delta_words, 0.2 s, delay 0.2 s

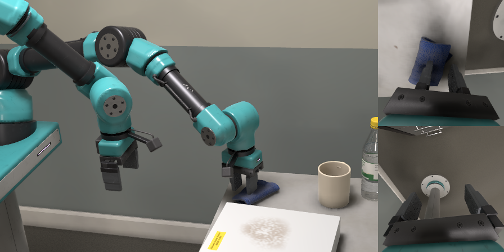R -216 717 1281, 0 100 0, -29 0 -96, 94. L 74 864 1432, 3 100 -2, -82 3 58, 35. Camera 1643, -4 43 90, 100 8 0

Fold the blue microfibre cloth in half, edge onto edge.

L left 1 down 6 away 1 tipaway 0
